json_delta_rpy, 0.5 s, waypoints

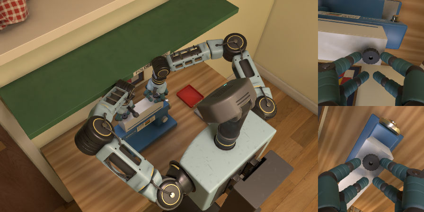R 493 -77 271, 11 7 -99, -83 -55 -13, 31, tips 19 -24 131, 19 23 130, -19 10 127, -19 -12 127. L 522 94 273, 23 1 -97, -10 100 -2, 30, tips 19 23 130, 19 -23 131, -19 -11 127, -19 11 127. Base. Camera -140 444 1349, 44 -38 -81, -65 -76 0

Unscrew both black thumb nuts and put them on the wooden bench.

{"right": {"position": {"x": 17.4, "y": 0.4, "z": 3.0}, "rotation": {"roll": 7.6, "pitch": 4.6, "yaw": -59.9}, "grip": 0.37, "thumb": {"thumb_x": 0.0, "thumb_y": -2.0, "thumb_z": 0.0}, "index": {"index_x": 0.0, "index_y": 8.1, "index_z": 1.0}, "middle": {"middle_x": 0.0, "middle_y": 14.4, "middle_z": 3.1}, "ring": {"ring_x": 0.0, "ring_y": -13.0, "ring_z": 4.1}}, "left": {"position": {"x": -7.9, "y": -17.3, "z": 0.6}, "rotation": {"roll": 8.1, "pitch": 3.9, "yaw": -59.3}, "grip": 0.31, "thumb": {"thumb_x": 0.0, "thumb_y": 3.2, "thumb_z": 0.1}, "index": {"index_x": 0.0, "index_y": -2.7, "index_z": 0.0}, "middle": {"middle_x": 0.0, "middle_y": -14.3, "middle_z": 4.6}, "ring": {"ring_x": 0.0, "ring_y": 13.6, "ring_z": 4.4}}, "base": {"forward": 0.1, "left": 0.0, "turn_left": 0.0}}
